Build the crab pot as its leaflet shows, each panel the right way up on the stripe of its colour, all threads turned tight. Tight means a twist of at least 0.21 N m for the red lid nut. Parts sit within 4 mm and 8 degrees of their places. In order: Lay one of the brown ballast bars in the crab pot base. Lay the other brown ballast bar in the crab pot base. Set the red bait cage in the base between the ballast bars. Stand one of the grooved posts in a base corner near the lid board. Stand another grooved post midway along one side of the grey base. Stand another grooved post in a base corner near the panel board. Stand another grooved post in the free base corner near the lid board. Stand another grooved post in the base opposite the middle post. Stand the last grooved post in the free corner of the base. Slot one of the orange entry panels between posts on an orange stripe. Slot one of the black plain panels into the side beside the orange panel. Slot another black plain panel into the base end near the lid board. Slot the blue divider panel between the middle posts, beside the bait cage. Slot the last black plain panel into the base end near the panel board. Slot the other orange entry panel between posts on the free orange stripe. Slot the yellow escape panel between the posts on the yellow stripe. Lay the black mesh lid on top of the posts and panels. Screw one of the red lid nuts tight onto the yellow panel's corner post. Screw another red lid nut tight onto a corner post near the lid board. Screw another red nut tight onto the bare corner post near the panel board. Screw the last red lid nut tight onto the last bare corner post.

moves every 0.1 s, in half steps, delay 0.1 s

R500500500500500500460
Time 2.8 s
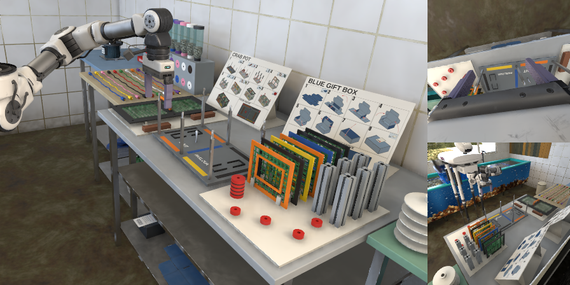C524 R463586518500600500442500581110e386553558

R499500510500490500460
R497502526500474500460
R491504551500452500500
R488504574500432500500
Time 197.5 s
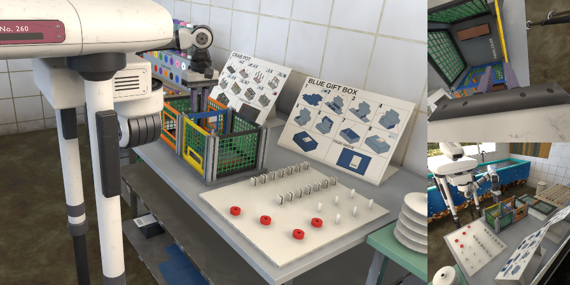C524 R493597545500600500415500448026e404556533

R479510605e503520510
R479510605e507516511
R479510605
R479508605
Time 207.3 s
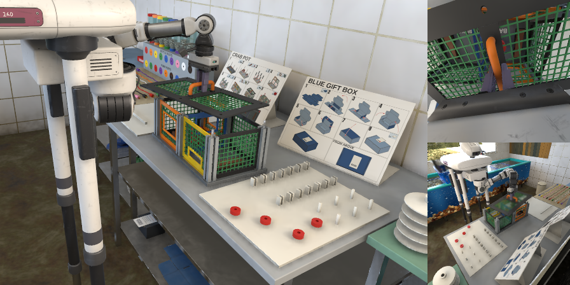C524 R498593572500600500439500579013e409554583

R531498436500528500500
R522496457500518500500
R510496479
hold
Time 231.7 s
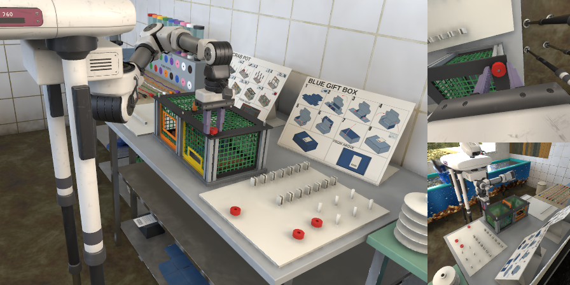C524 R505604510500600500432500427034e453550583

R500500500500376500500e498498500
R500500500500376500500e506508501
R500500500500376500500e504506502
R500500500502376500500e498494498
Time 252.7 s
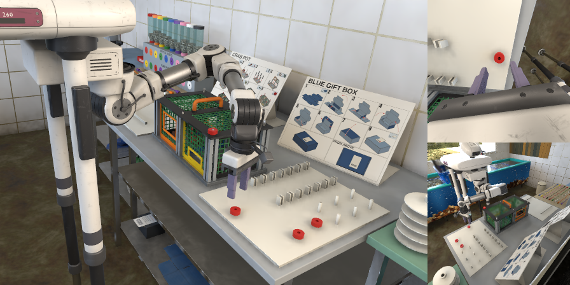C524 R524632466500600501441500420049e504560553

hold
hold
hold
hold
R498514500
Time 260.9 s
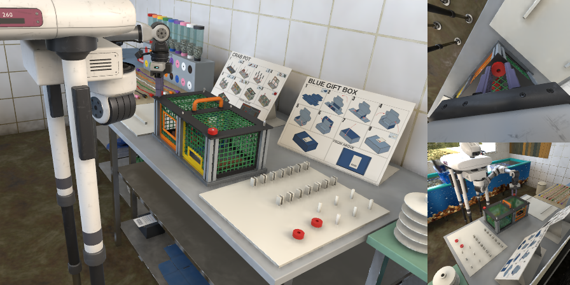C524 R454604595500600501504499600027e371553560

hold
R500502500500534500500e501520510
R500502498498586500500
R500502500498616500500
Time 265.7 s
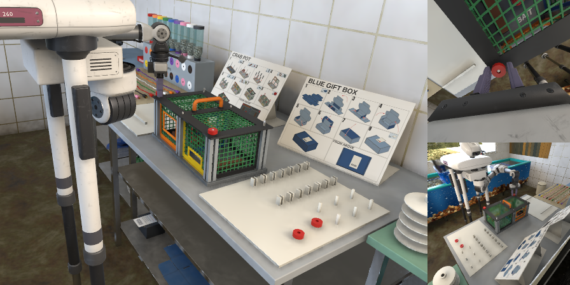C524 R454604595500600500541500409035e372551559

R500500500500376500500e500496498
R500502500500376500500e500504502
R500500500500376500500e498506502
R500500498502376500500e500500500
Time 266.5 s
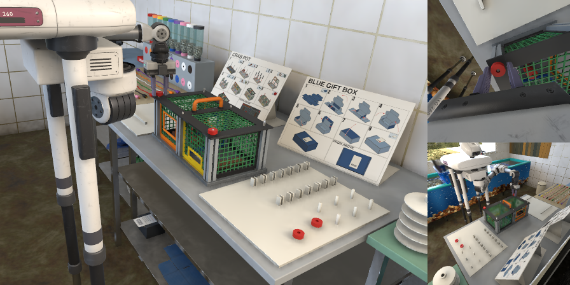C524 R454604595500600500580500561035e372551559

R500500500500376500500e500504502
R500500500500376500500
R500500500500386500486e500498500
R500500500500426500500e498510504
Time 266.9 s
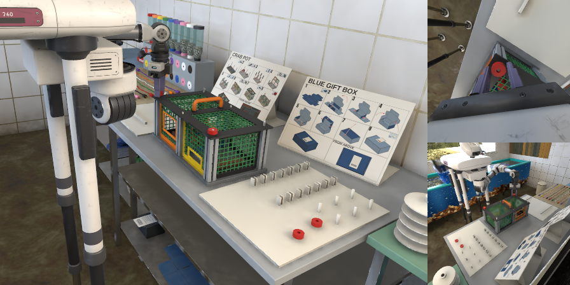C524 R454604595500600500505500600035e372549558

hold
hold
R500500500500500500500
hold
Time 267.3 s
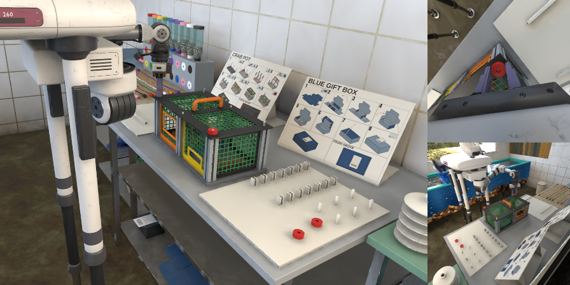C524 R455604595500600500492500600029e372551559

hold
hold
R500500498500550500490
R500500498500600500500
R500500500500622500500e498554522
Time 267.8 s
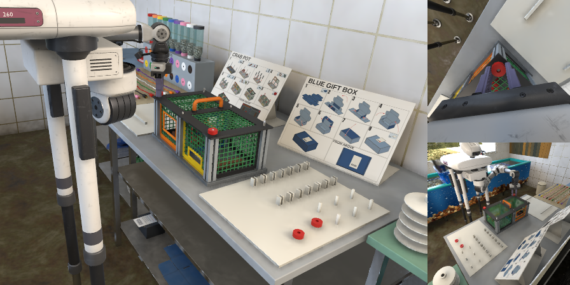C524 R454604595500600500526500597029e371555561

R500500500500624500500
R500500500500624500500e501518508
R500500500500624500500
R500500502500622500500e502496500
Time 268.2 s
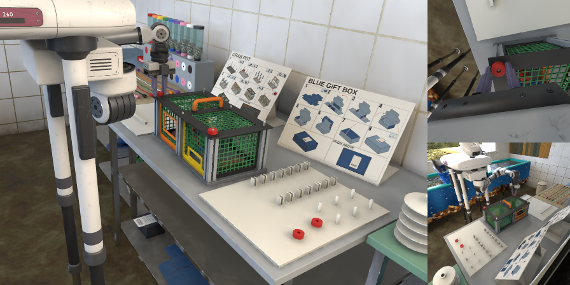C524 R454604595500600500592500540029e371561563

R502500502500622500500e502496500
R502500502500624500500e502490498
R502498502500624500500e502504504
R502498502500624500500e502494500
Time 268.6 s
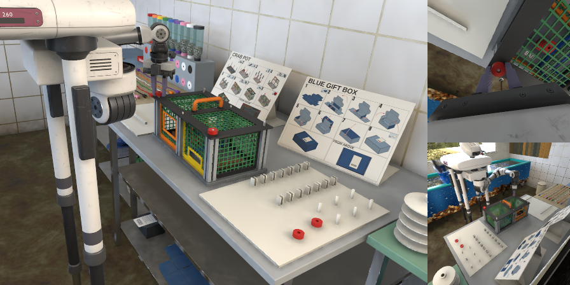C524 R454604595500600500589500454029e371561563

R502498502500624500500e502500502
R504498502500624500500e502492500
R504498502500624500500e502504504
R504498500500624500500e502498502
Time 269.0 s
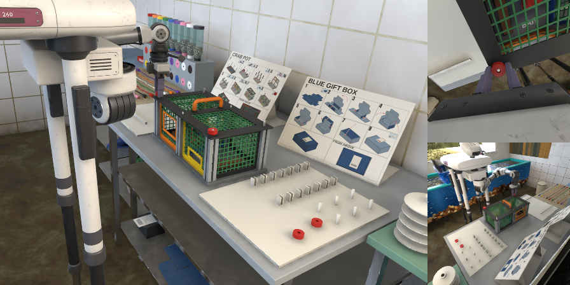C524 R454604595499600500519500402029e371561563

R504498500500624500500e502504504
R504498500500624498500e502496500
R504498500500624498500e502498500
R504498498500624500500e502492498
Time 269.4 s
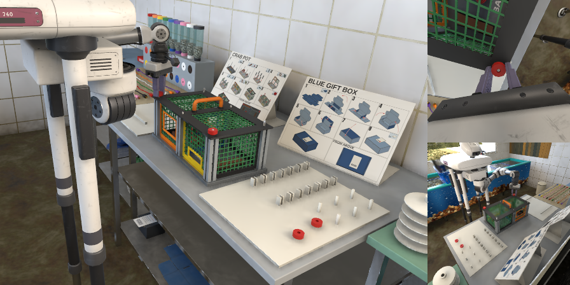C524 R454604595500600501436500424029e371561563

R504498498498624500500e502502504
R504498498498624500500e500496500
R504498498498624500500e502498502
R504498496498622500500e502494500
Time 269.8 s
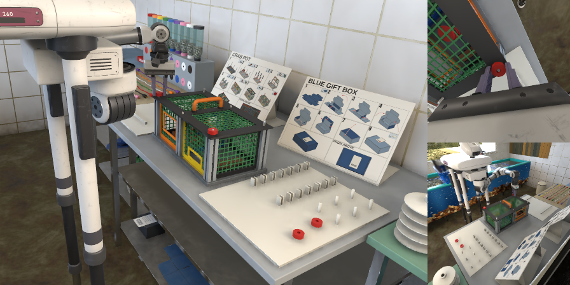C524 R454604596500600501400500503029e371561563

R502498496498622500500e502500502
R502498496498624500500
R502498496498616500510
R502498498498574502506
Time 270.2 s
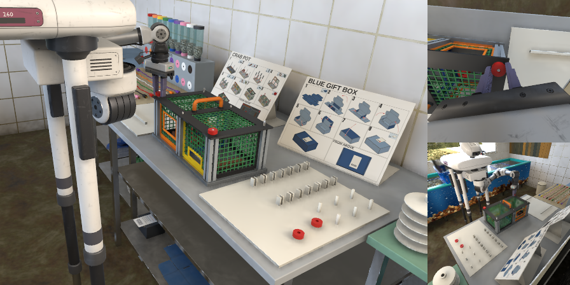C524 R454604595500600500443500582029e371565565

R502498498500530502500
R500498498500506500500
hold
hold
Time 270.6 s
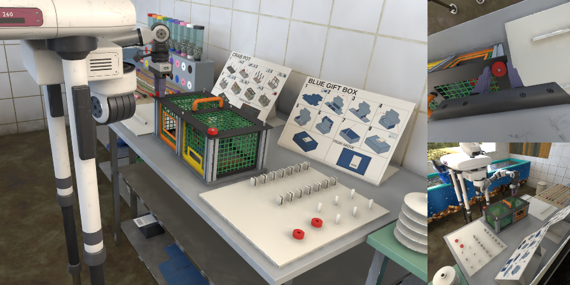C524 R454604595500600500449500586035e372566565

R500500500500490500500
R500500500500450500500
R500500500500404500500e499460486
R500500500500382500500
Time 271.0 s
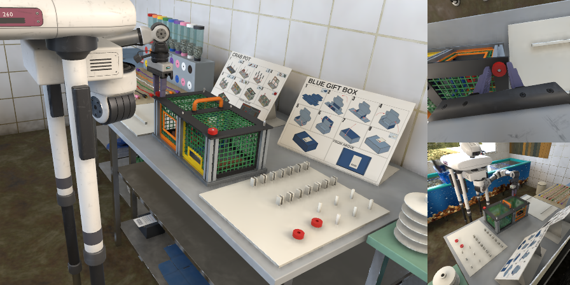C524 R454604595500600500422500563035e371563564

R500498500500378500500
R500500500500376500500e502450480
R500498500500376500500
R500500500502376500500e501478490
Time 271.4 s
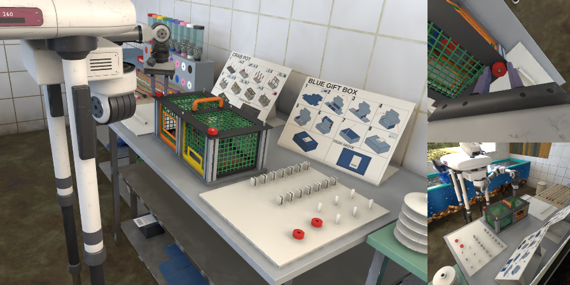C524 R454604595499600500402499479035e372552560

R500500500502376500500
R500500500500376498500e498500498
R500498500500376498500e498504500
R500500500500376500500e498508502
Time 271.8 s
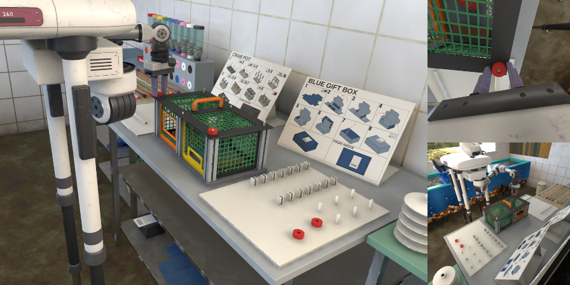C524 R455604595500600500456500410035e371551559

R500500500500376500500e500506502
R500500500500378500500e500500500
R500500500500378500500e500498500
R500500500500376500500e502492498
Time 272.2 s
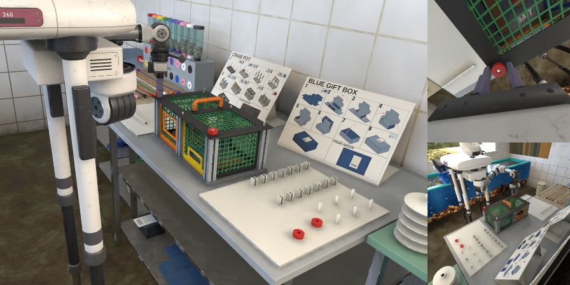C524 R454604595500600500542500409035e372551559

R500500500500376500500e500504502
R500500500500376500500e500498498
R500500500500376500500e500504502
R500500500500376502500e500502502
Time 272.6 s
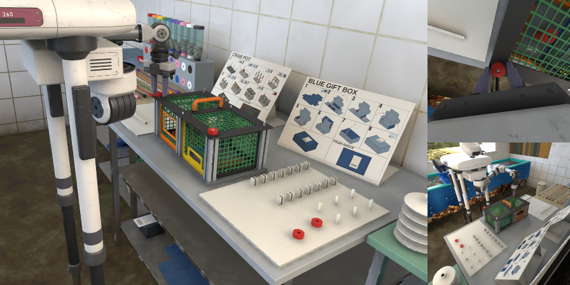C524 R454604595500600500597500477035e372551559

R500500500500376500500e500502500
R500500500502376500500e500498498
R500500500502376500500e502494498
R500500500500376500500e500502502
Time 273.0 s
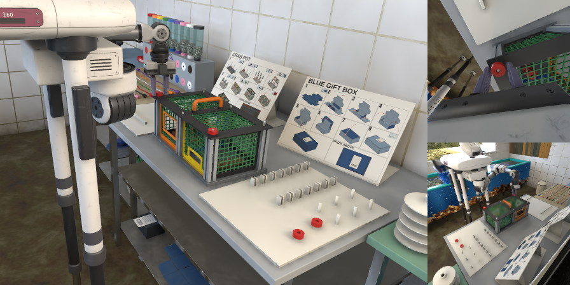C524 R454604595500600501572500570035e372551559

R500500500500376500500e500496498
R500500500500378500500e502490496
R500500500500386500486e502492498
R500500500500426500500
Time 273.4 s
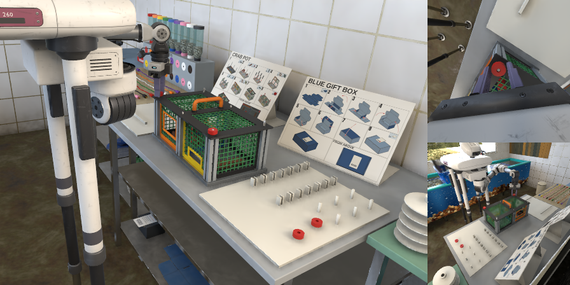C524 R454604595500600500496500600035e372550558

R500500500500470500500
hold
hold
hold
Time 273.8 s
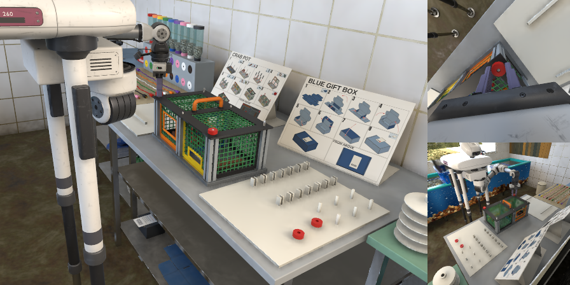C524 R454604595500600500491500600028e372549558

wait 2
R500500500500550500490
R500500498500600500500e496546519
R500500500500622500500
R500500500498624500500
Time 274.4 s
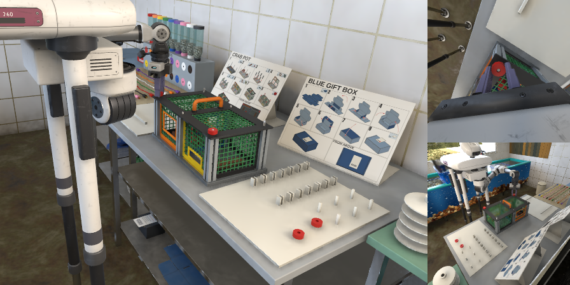C524 R454604595500600500546500589028e371556561

R500500500500624500500e499534514
R500500500500622500500e501514506
R500500500500622500500e502502502
R502500500500624500500e502498500
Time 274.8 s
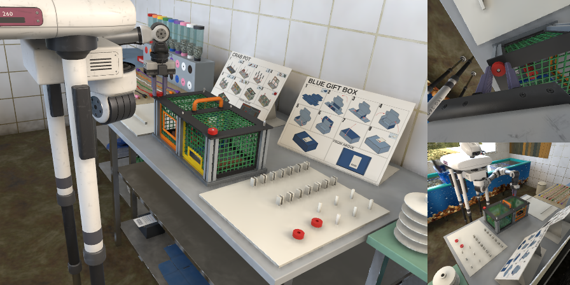C524 R454604595500600500598500520028e371560563

R502500502500624500500e502496500
R502500502500624500500e502500502
R502500502500624500500e502500502
R502500502500624500500e502498502
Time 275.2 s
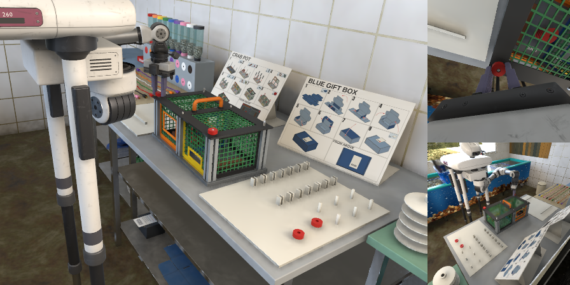C524 R454604595500600500569500428028e371561563

R504500502500624500500e502498502
R504500500500624500500e502498502
R504500500500624500500e502500502
R504500500500624500500e502500502
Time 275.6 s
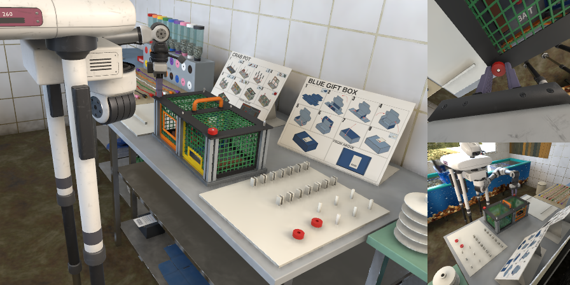C524 R454604595499600501487500401028e371560563

R504500500498624498500e500510504
R504500500498624498500e502500502
R504500498498624500500e502504504
R504498498500624500500e502496500
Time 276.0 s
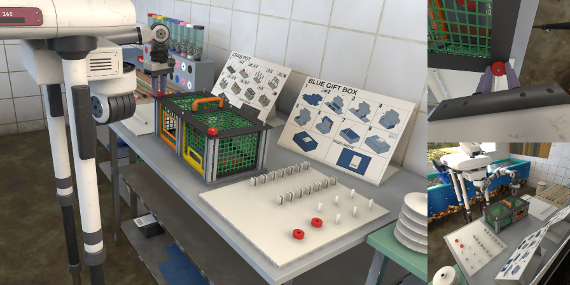C524 R454604595500600500421500439028e371561563

R504498498498624500500e500502502
R504498498498624500500e502492500
R504498498500624500500e502500502
R502498498500624500500e502496500
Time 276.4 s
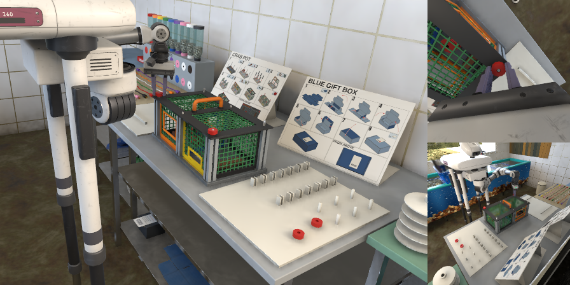C524 R454604595500600500406500534028e371561563

R502498498500624500500e502506504
R502498498500616500510
R502498498500574500507
R502498498500530500500
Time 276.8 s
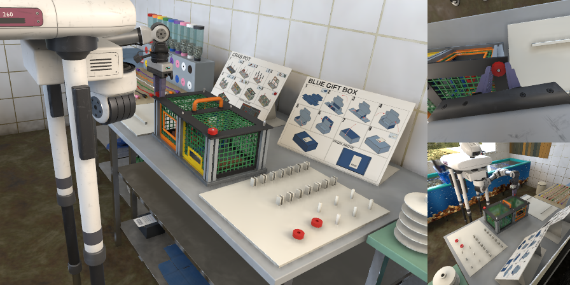C524 R455604595500600500445500584036e371564564

hold
R500500500500492500500
R500500500500450500500
R498500500500404500500
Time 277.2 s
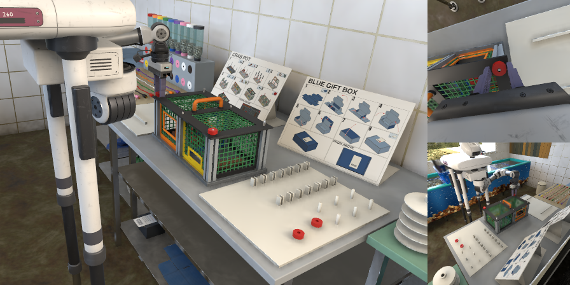C524 R455604595500600501436500577035e371563564

R500500500500380500500e500452482
R500500500500376500500
R500500500500376500500
R500500500500376500500
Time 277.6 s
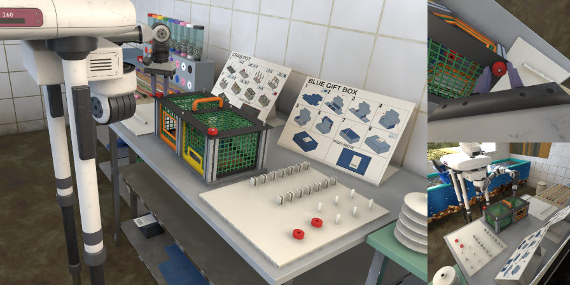C524 R455604595500600500400500500035e372553560

R500500500500376500500e501480492
R500500500500378500500e498502500
R500500500500378498500e498502498
R500500500502376500500e496506500
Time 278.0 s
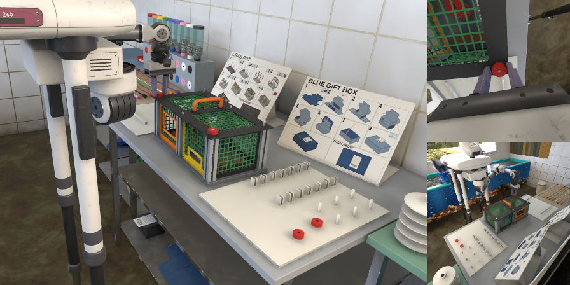C524 R455604595500600500437500422035e372551559

R498500500500376500500e498502500
R500502500500376500500e498506502
R500500500500376500500e500494496
R500500500500376500500e498500498
